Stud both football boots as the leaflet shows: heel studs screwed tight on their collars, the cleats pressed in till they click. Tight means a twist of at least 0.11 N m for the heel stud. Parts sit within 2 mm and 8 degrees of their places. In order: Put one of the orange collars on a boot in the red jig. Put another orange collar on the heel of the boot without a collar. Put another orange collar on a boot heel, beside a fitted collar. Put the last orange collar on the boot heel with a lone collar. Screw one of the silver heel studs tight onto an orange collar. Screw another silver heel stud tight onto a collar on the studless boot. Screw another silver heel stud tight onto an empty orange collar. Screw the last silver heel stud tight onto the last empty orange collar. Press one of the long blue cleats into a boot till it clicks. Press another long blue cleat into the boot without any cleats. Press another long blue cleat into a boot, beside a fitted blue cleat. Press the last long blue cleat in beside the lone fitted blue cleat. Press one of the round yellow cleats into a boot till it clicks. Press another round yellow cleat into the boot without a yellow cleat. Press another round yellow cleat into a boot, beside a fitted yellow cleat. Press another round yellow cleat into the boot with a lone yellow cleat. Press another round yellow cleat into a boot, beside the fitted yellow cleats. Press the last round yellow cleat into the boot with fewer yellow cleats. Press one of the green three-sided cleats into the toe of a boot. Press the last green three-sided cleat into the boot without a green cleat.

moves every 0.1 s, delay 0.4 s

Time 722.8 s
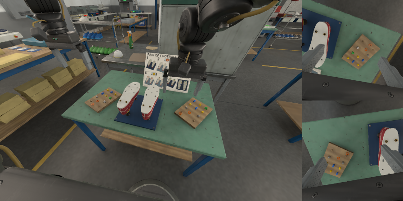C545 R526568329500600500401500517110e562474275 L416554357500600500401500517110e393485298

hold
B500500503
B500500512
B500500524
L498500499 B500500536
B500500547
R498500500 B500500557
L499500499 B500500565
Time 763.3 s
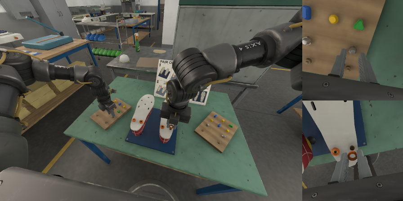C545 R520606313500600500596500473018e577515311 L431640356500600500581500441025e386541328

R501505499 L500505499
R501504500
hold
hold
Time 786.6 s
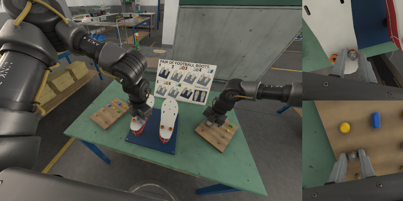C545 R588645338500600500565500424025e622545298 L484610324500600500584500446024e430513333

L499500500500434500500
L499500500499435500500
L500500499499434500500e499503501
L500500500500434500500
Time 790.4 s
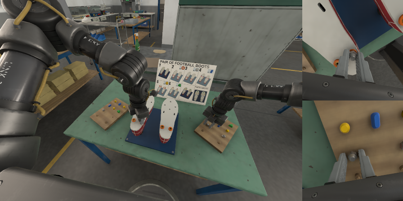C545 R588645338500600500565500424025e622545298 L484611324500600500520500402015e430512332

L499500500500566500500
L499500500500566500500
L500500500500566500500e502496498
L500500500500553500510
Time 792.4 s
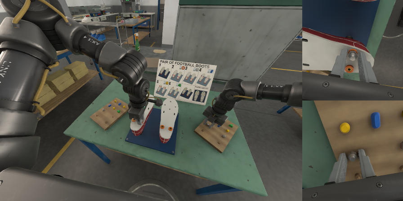C545 R588645338500600500565500424025e622545298 L484611324500600500491500400024e430512332

L500500500500435500500
L500499500500435500500
L500500499500434500500
L500500500500433500500e500503501
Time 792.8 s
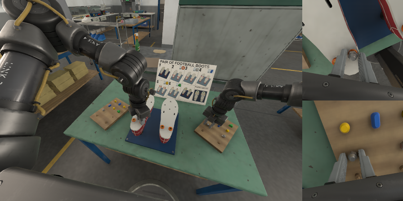C545 R588645338500600500565500424025e622545298 L484611324500600500570500429024e430513333

L500500500500434500500
L500500500500434500500e500500500
L500500499500434500500
L500500500500435500500
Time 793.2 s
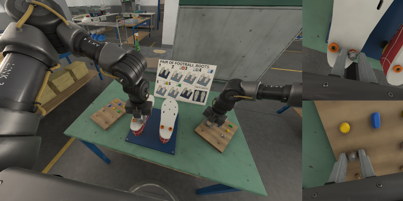C545 R588645338500600500565500424025e622545298 L484611324500600500600500508024e429514333

L500500500499434500500e499502501
L499500500499434500500
L499499500500434500500
L500499500500447500476
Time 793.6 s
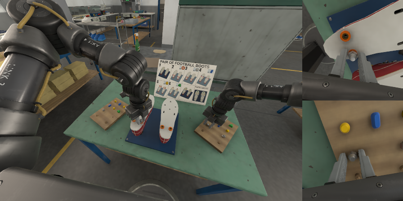C545 R588645338500600500565500424025e622545298 L484611324500600500558500581024e429515334

L500500500500471500500
L500501500500490500500
hold
hold
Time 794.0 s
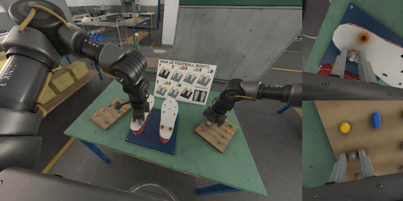C545 R588645338500600500565500424025e622545298 L484611324500600500475500597024e429516334

hold
L500501500500514500500
L500501500500536500500e501496498
L500501500500556500500
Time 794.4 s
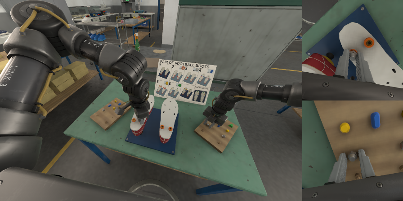C545 R588645338500600500565500424025e622545298 L484610324500600500460500592015e428516334

L500501500500563500500
L500501500500565500500
L500501500500566500500e502496499
L500501500500566500500
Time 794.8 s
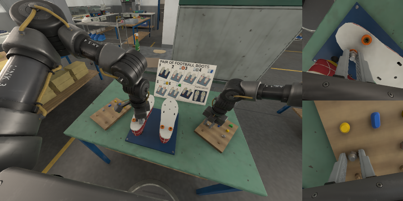C545 R588645338500600500565500424025e622545298 L484610324500600500498500600015e429515334

L500501500501566500500
L500501500501565500500
L500501500500566500500e501496498
L500501500500565500500
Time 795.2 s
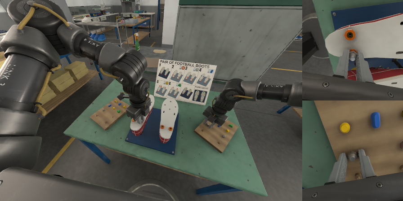C545 R588645338500600500565500424025e622545298 L484611324500600500575500566015e429515333

L500501500500565500500
L500501500500565500500e501497499
L499501500500565500500
L499501500500565500500
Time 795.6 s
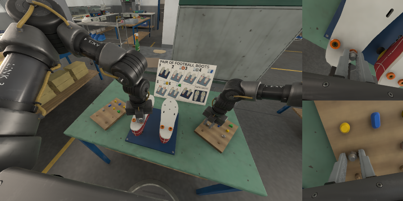C545 R588645338500600500565500424025e622545298 L484610324500600500599500487015e430513333

L499501500500565500500e501497499
L499501500500564500500
L499501500500565500500
L499501500500565500500e501497498
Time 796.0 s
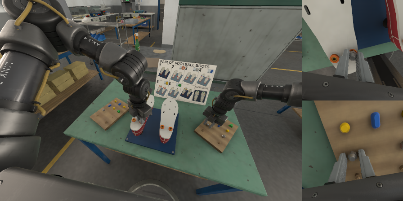C545 R588645338500600500565500424025e622545298 L484611324500600500554500416015e430512332

L499501500500566500500
L499501500500557500500
L499501500500543500500
L499501500500525500500
